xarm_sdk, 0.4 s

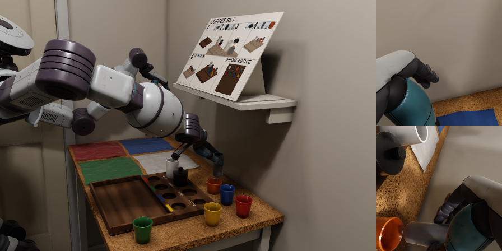R 680 -658 129, 63 -39 -67, 53 85 0, 36, tips 22 29 153, 30 85 155, 5 86 154. L 839 -112 263, 0 0 -100, -100 0 0, 119, tips 21 13 152, 30 -130 154, 6 -130 154. Base. Camera -231 -1388 570, 69 68 -26, 71 -71 4
right.set_servo_cartesian([679.6, -657.6, 128.6, 179.9, 48.2, 148.2])
right.set_gripper_position(255)
right.move_thumb(21.6, 29.2, 153.2)
right.move_index(30.0, 84.9, 154.6)
right.move_middle(5.4, 85.8, 154.1)
left.set_servo_cartesian([839.3, -112.3, 263.3, 179.9, -0.1, -90.0])
left.set_gripper_position(850)
left.move_thumb(21.4, 13.5, 151.9)
left.move_index(29.9, -129.6, 153.6)
left.move_middle(5.8, -130.1, 154.5)
base.move(0.0, 0.0, 0.0)

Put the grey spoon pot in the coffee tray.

right.set_servo_cartesian([601.9, -684.0, 127.3, 180.1, 48.0, 142.0])
right.set_gripper_position(149)
right.move_thumb(22.6, 43.2, 149.9)
right.move_index(29.7, 75.8, 152.6)
right.move_middle(5.6, 80.8, 152.5)
left.set_servo_cartesian([839.2, -112.2, 263.5, 180.0, 0.0, -90.0])
